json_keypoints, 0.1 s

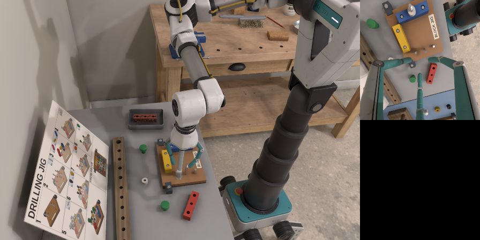R 463 78 106, 0 -1 -100, -59 81 -1, 52, tips 0 -32 199, 28 16 200, -28 16 200. Camera 660 639 944, -21 -67 -72, -97 25 5
{"arm": {"points": [462.6, 79.2, 226.0, 483.8, 49.0, 106.4, 441.5, 106.9, 105.7], "thumb": [0.0, -32.4, 199.1], "index": [27.7, 16.3, 199.6], "middle": [-27.9, 16.4, 199.7]}}

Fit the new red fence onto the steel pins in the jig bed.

{"arm": {"points": [449.9, 140.3, 202.1, 475.3, 115.4, 82.0, 423.9, 165.7, 82.2], "thumb": [0.0, -32.5, 199.1], "index": [27.9, 16.3, 199.5], "middle": [-28.1, 16.4, 199.7]}}
